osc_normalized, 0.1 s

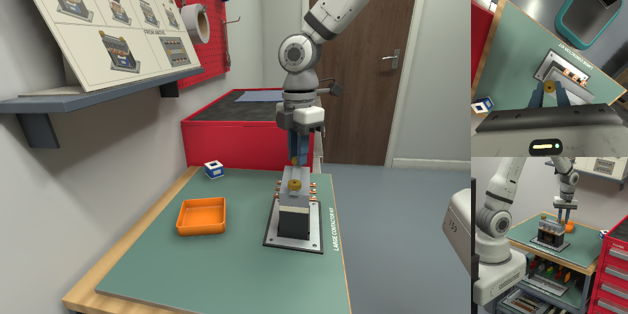R 476 -86 954, 0 0 -100, -66 75 0, 23. Base. Camera 429 458 1199, 31 -86 -40, -95 -31 -7

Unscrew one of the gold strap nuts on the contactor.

[0.000, 0.000, 0.000, 0.002, 0.000, 0.333, 0.76, 0.000, 0.000, 0.000]
